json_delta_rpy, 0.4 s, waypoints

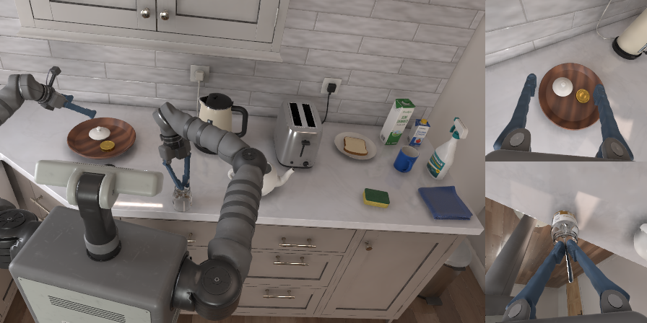R 505 -18 110, -21 -29 -93, 80 -60 0, 5. L 715 460 183, 68 -33 -65, -43 -90 0, 124. Camera -408 -293 1085, 75 7 -66, 20 -97 12

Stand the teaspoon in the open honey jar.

{"right": {"position": {"x": 0.0, "y": 0.0, "z": -2.0}, "grip": 0.16}}
